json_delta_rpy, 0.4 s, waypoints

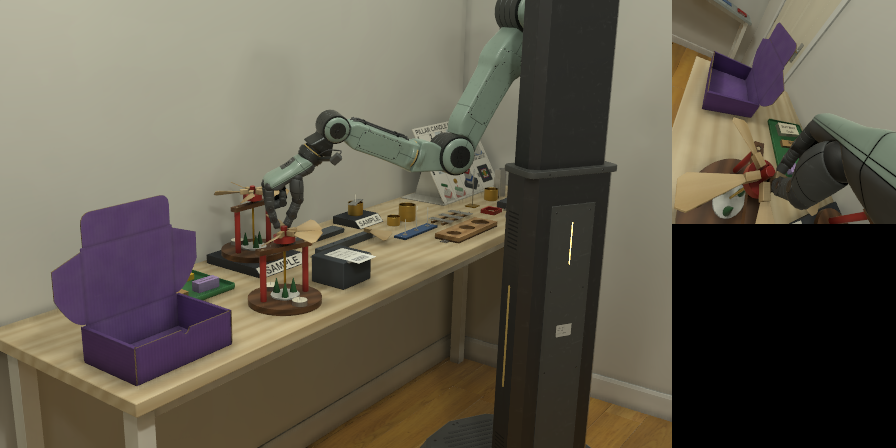R 86 658 203, 4 2 -100, 16 99 3, 0, tips 19 43 148, 22 68 150, 8 54 76, -14 51 68. Base. Camera -1748 1264 735, 89 -36 -27, -38 -93 0

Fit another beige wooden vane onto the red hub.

{"arm": {"position": {"x": 0.6, "y": -0.4, "z": -8.2}, "rotation": {"roll": 0.8, "pitch": -0.4, "yaw": 1.4}, "thumb": {"thumb_x": 4.0, "thumb_y": 18.0, "thumb_z": -6.0}, "index": {"index_x": 3.2, "index_y": -18.8, "index_z": -7.9}, "middle": {"middle_x": 0.0, "middle_y": -0.3, "middle_z": 0.1}, "ring": {"ring_x": 0.0, "ring_y": 0.0, "ring_z": -0.1}}, "base": {"forward": -0.1, "left": 0.0, "turn_left": 0.0}}
